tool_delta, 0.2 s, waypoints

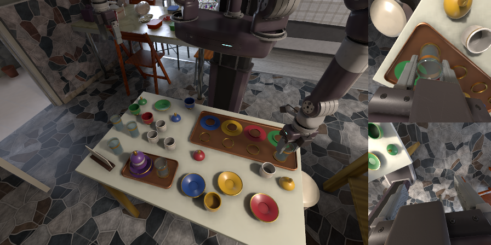R -366 334 867, 0 100 0, -83 0 56, 94. L 370 563 362, 0 100 1, -99 0 -13, 46. Base. Camera 1433, -3 74 67, 100 4 0

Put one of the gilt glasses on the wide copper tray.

R499500500500500500500 L499501502500500500490 B501500500
